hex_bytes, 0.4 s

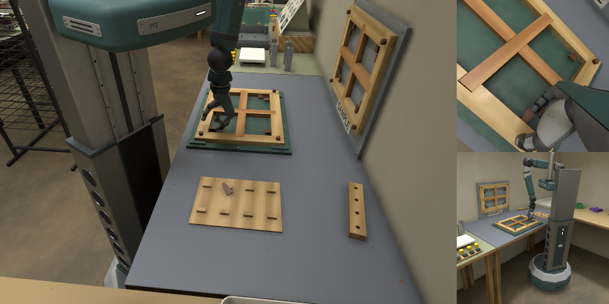R -54 521 835, -60 80 6, 79 60 -8, 30, tips 15 17 125, 15 79 125, 6 44 74. Base. Camera 1366, 1 62 79, 100 -1 0

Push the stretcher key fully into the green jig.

8007BB822800800800B508008008007FB7F27FF800800800800800800
